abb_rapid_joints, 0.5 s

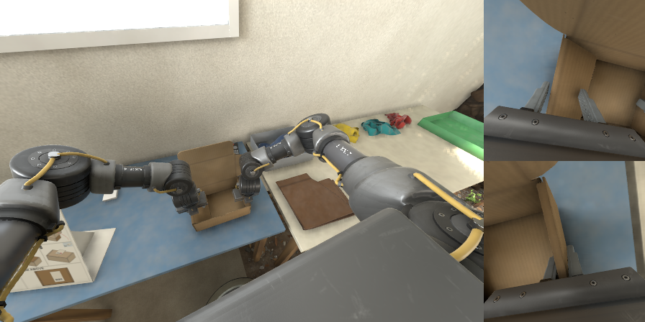R joints 74 27 -114 103 -58 -37 -14, 487 -196 822, 29 -2 -96, -6 -100 0, 12. L joints 85 -1 -120 93 -60 -22 0, 500 25 870, 28 -2 -96, -5 -100 0, 57. Torso joints 826. Base. Camera 121 -31 1522, 62 -27 -74, -40 -92 0
T_ROB_R: MoveAbsJ [74.4,26.7,-114.1,102.9,-58.0,-36.5,-14.2], vmax, fine, tool0;
T_ROB_R: g_MoveTo 12.4;
T_ROB_L: MoveAbsJ [85.2,-0.6,-120.2,93.1,-60.2,-22.5,0.3], vmax, fine, tool0;
T_ROB_L: g_MoveTo 57.0;
Set_torso [826.4];
Set_base [0.0,0.0,0.0];

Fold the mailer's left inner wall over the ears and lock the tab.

T_ROB_R: MoveAbsJ [73.5,26.8,-114.6,102.4,-56.3,-38.6,-15.4], vmax, fine, tool0;
T_ROB_R: g_MoveTo 12.3;
T_ROB_L: MoveAbsJ [81.0,0.4,-122.4,89.0,-55.8,-24.5,-4.7], vmax, fine, tool0;
T_ROB_L: g_MoveTo 33.6;
Set_base [-0.1,0.0,0.0];
